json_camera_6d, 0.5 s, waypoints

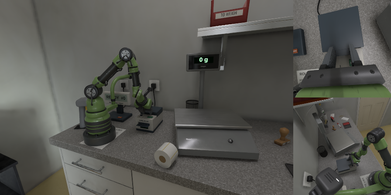R 6 83 890, 31 58 76, 91 7 -42, 38. Camera 419, -5 -97 -25
{"arm": {"position": [0.006, 0.083, 0.890], "rotation": [0.290, -0.813, 0.505, 0.907, 0.066, -0.416], "gripper": 0.038}}

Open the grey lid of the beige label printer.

{"arm": {"position": [0.008, 0.063, 0.891], "rotation": [0.293, -0.802, 0.521, 0.906, 0.059, -0.418], "gripper": 0.033}}
